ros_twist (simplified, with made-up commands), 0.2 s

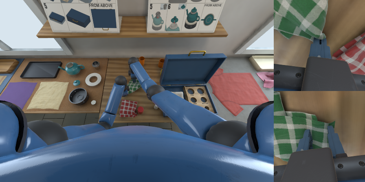R 606 25 17, -2 -1 -100, 100 0 -2, 34. L 449 106 13, 1 0 -100, -94 -35 -1, 2. Base. Head 0 63. Camera 92 0 788, 46 0 -89, 0 -100 0

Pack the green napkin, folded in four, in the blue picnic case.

right_twist: {linear: {x: -0.003, y: 0.000, z: -0.014}, angular: {x: 0.00, y: 0.00, z: 0.00}}
right_gripper: {position: 0.034}
left_twist: {linear: {x: 0.000, y: 0.000, z: 0.000}, angular: {x: 0.00, y: 0.00, z: 0.00}}
left_gripper: {position: 0.000}
cmd_vel: {linear: {x: 0.000, y: 0.000}, angular: {z: 0.00}}
head: {pan: 0.00, tilt: 0.00}
